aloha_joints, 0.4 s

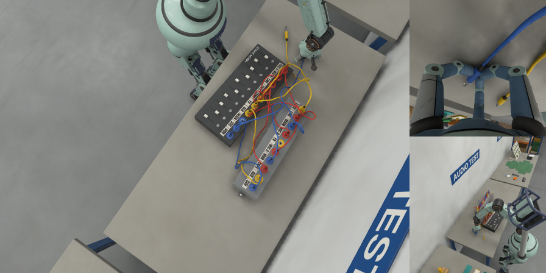R joints -7 36 105 20 34 159, 461 108 849, -3 21 -98, -98 -18 0, 8, tips 0 -16 131, 7 8 129, -6 8 130. Torso joints 277. Base. Camera 433 -694 2143, -11 17 -98, 84 54 0
[-0.114, 0.621, 1.832, 0.355, 0.595, 2.778, 0.06, 0.000, -0.016, 0.131, 0.007, 0.008, 0.129, -0.006, 0.008, 0.130, 0.277, 0.000, 0.000, 0.000]

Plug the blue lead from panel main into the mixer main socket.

[-0.104, 0.567, 1.852, 0.365, 0.627, 2.752, 0.00, 0.000, -0.001, 0.122, -0.003, -0.005, 0.118, 0.003, -0.006, 0.119, 0.277, 0.000, 0.000, 0.000]
